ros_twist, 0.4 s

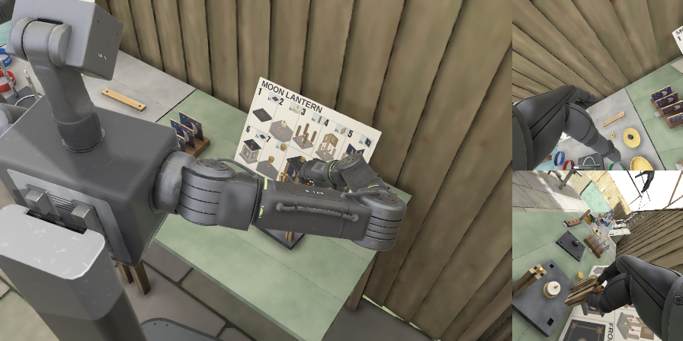R 457 -311 988, 20 12 -97, 23 96 16, 7, tips 13 26 104, 13 52 105, 5 38 53, -9 35 47, -18 35 43. L 503 361 1276, 0 0 -100, -100 0 0, 81, tips 13 10 103, 18 -89 104, 3 -90 105, -11 -90 102, -24 -88 86. Base. Camera -366 -459 2020, 61 22 -76, 35 -94 1

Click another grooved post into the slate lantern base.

right_twist: {linear: {x: 0.008, y: -0.048, z: -0.111}, angular: {x: 0.01, y: -0.03, z: 0.00}}
right_gripper: {position: 0.000}
right_thumb: {thumb_x: 0.000, thumb_y: 0.000, thumb_z: 0.000}
right_index: {index_x: 0.000, index_y: 0.000, index_z: 0.000}
right_middle: {middle_x: 0.000, middle_y: 0.000, middle_z: 0.000}
right_ring: {ring_x: 0.000, ring_y: 0.000, ring_z: 0.000}
right_little: {little_x: 0.000, little_y: 0.000, little_z: 0.000}
left_twist: {linear: {x: 0.001, y: -0.001, z: 0.000}, angular: {x: 0.00, y: 0.00, z: 0.00}}
left_gripper: {position: 0.081}
left_thumb: {thumb_x: 0.000, thumb_y: 0.000, thumb_z: 0.000}
left_index: {index_x: 0.000, index_y: 0.000, index_z: 0.000}
left_middle: {middle_x: 0.000, middle_y: 0.000, middle_z: 0.000}
left_ring: {ring_x: 0.000, ring_y: 0.000, ring_z: 0.000}
left_little: {little_x: 0.000, little_y: 0.000, little_z: 0.000}
cmd_vel: {linear: {x: 0.000, y: 0.000}, angular: {z: 0.000}}
